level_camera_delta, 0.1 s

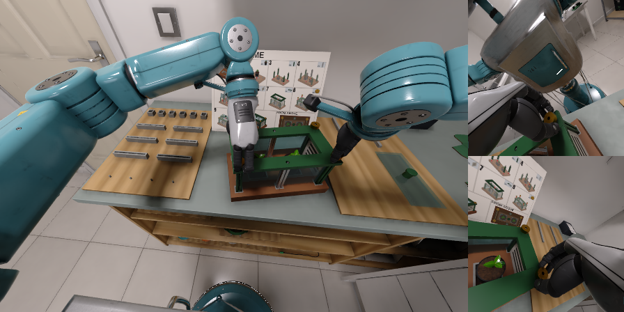R 250 278 251, 0 100 0, 74 0 67, 22, tips 14 29 124, 24 66 125, 6 66 125. L 13 279 229, 1 100 -1, -18 1 98, 22, tips 18 -27 124, 24 -63 125, 6 -65 125. Base. Head 6 49. Camera 1255, 0 75 66, 100 0 0

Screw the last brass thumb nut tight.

R500500500500500500508t500495500i500504500m500504500 L500500500501500501510t498505500i499492500m500495500 B500500500 E500499
